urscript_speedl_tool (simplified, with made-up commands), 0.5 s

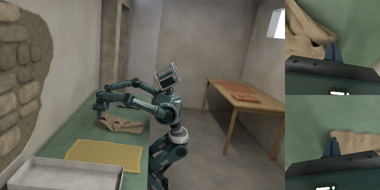R -267 794 1901, 2 100 0, 100 -2 -6, 3. L -306 789 1667, -4 100 0, -100 -4 6, 4. Base. Camera 866, 3 31 95, 100 -10 0

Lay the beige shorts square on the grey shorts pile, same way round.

right: speedl(in_tool([0.007, -0.045, 0.065, 0.02, -0.01, 0.00]), a=5)
right: rq_move(248)
left: speedl(in_tool([-0.005, 0.047, 0.066, -0.08, 0.00, 0.00]), a=5)
left: rq_move(251)
set_base([0.000, 0.000, 0.000])
